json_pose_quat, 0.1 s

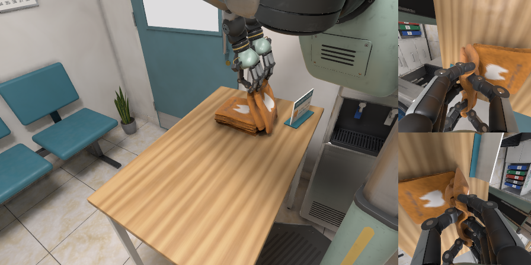R 428 -156 211, -35 -4 -94, -90 -28 35, 3, tips 0 -12 143, 23 -4 144, 0 9 148, -23 -7 143. L 396 -61 208, -31 -16 -93, 90 27 -35, 3, tips 0 13 142, 23 10 142, 0 -7 149, -23 2 145. Base. Camera -129 554 618, 66 -44 -61, -60 -80 -8
{"right": {"position": [0.428, -0.156, 0.211], "rotation": [0.122, 0.789, -0.588, -0.130], "gripper": 0.003, "thumb": [0.000, -0.012, 0.143], "index": [0.023, -0.004, 0.144], "middle": [0.000, 0.009, 0.148], "ring": [-0.023, -0.007, 0.143]}, "left": {"position": [0.396, -0.061, 0.208], "rotation": [0.079, -0.583, -0.792, 0.162], "gripper": 0.003, "thumb": [0.000, 0.013, 0.142], "index": [0.023, 0.010, 0.142], "middle": [0.000, -0.007, 0.149], "ring": [-0.023, 0.002, 0.145]}, "base": [0.000, 0.000, 0.000]}

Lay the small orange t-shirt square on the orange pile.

{"right": {"position": [0.430, -0.156, 0.211], "rotation": [0.122, 0.789, -0.589, -0.130], "gripper": 0.000, "thumb": [0.000, 0.007, 0.133], "index": [0.023, -0.010, 0.140], "middle": [0.000, -0.010, 0.140], "ring": [-0.023, -0.012, 0.140]}, "left": {"position": [0.397, -0.061, 0.207], "gripper": 0.000, "thumb": [0.000, -0.004, 0.133], "index": [0.023, 0.011, 0.140], "middle": [0.000, 0.013, 0.139], "ring": [-0.023, 0.010, 0.140]}}
